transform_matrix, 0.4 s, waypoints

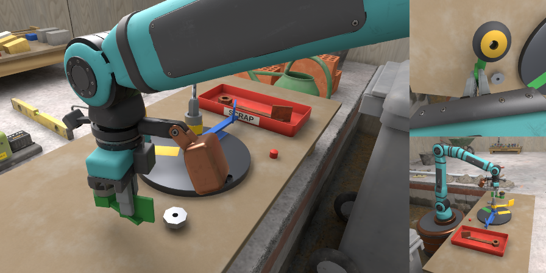R 661 98 278, -1 0 -100, 47 -88 0, 6. Base. Camera 346 300 618, 55 -67 -50, -76 -65 3
matrix: 0.881 0.474 -0.011 0.661 0.474 -0.881 -0.004 0.098 -0.012 -0.002 -1.000 0.278; gripper: 0.006
base: 0.000 0.000 0.000

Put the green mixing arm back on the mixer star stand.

matrix: 0.964 0.266 -0.005 0.675 0.266 -0.964 -0.001 -0.007 -0.006 0.000 -1.000 0.400; gripper: 0.000
